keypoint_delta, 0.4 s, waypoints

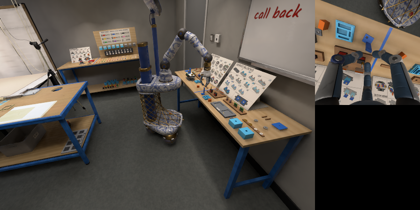R 423 568 1225, 1 100 1, 5 -1 100, 28, tips 0 -22 146, 19 11 147, -19 11 147. Base. Camera 1392, -5 53 85, 100 9 0

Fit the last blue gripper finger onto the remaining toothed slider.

R493522497499500494499500503t500500500i500500500m500500500
